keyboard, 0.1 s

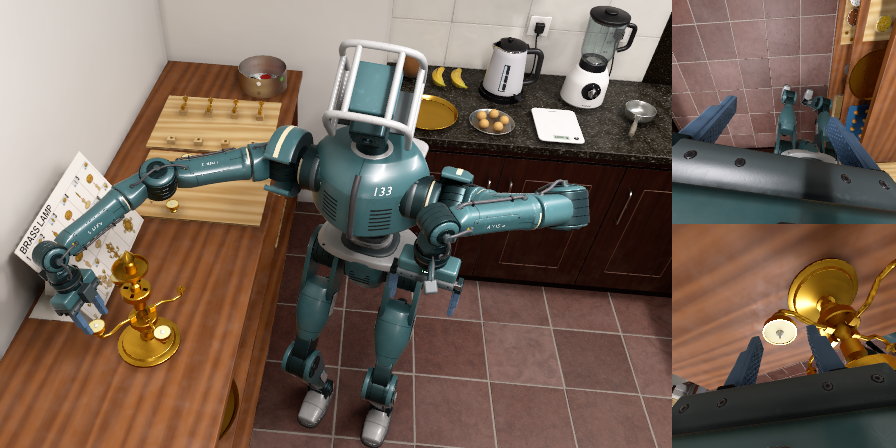R -527 1225 945, 28 96 -8, 28 -1 96, 54. L 213 964 815, 0 100 0, -93 0 36, 110. Base. Camera 1407, 3 68 73, 100 -4 0

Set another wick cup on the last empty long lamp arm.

R> a5 r14 w15
